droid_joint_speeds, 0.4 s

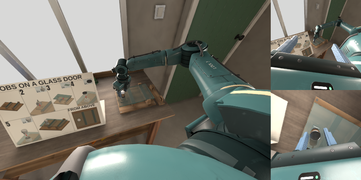R joints 94 37 -107 95 84 -69 -148, 515 -163 82, 16 3 -99, 46 -89 5, 49. L joints 26 49 57 137 -54 94 3, 245 267 444, 54 -82 -18, -84 -54 -9, 110. Torso joints 356. Base. Head -28 44. Camera 102 -39 508, 64 -34 -69, -47 -88 0

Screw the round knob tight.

[-0.03, -0.15, 0.05, -0.33, 0.33, -0.27, -0.45, 0.52, 0.00, 0.00, 0.00, 0.00, 0.00, 0.00, 0.00, 0.00, 0.000, 0.000, 0.000, 0.000, 0.00, 0.00]
